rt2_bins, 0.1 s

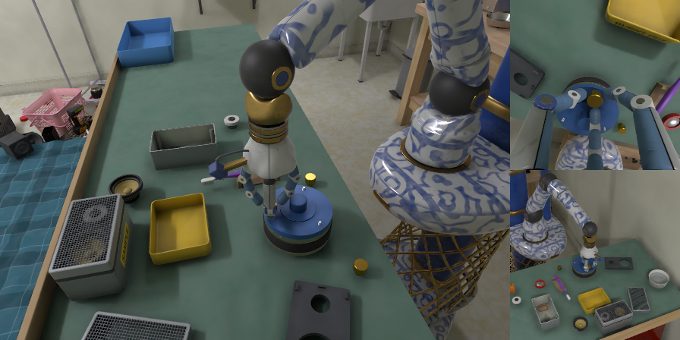R 529 77 974, 0 1 -100, -37 -93 -1, 30, tips 0 -23 146, 20 11 147, -20 12 147. Base. Camera 684 469 1413, -24 -72 -65, -94 35 -4

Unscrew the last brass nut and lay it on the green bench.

0 128 127 127 128 129 84 201 128 128 128 128 128 128 128 128 128 128 128 128
